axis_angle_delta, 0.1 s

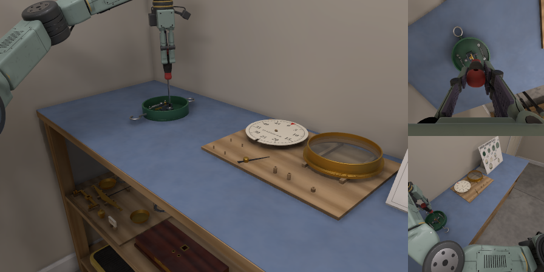R 820 193 204, 0 0 -100, -38 -92 0, 31. Base. Camera 201 -767 444, 56 71 -42, 77 -63 -3

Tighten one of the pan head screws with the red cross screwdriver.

position: 0.1 -0.1 -0.2; rotation: 0.01 0.00 -1.00 29.3; gripper: 2.2
base: 0.0 0.0 0.0
